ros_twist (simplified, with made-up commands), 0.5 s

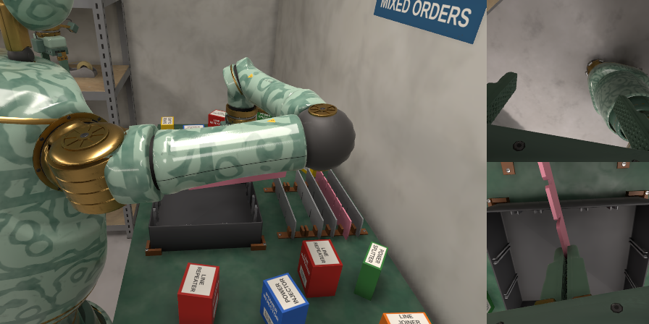R 458 -189 140, 1 0 -100, -52 -86 0, 2. L 339 461 232, 0 0 -100, 0 -100 0, 110. Base. Camera -82 -654 558, 67 56 -49, 66 -75 5

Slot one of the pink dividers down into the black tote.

right_twist: {linear: {x: -0.104, y: 0.092, z: 0.000}, angular: {x: -0.01, y: -0.01, z: 1.61}}
right_gripper: {position: 0.000}
left_twist: {linear: {x: 0.000, y: 0.000, z: 0.000}, angular: {x: 0.00, y: 0.00, z: 0.00}}
left_gripper: {position: 0.110}
cmd_vel: {linear: {x: 0.000, y: 0.000}, angular: {z: 0.000}}
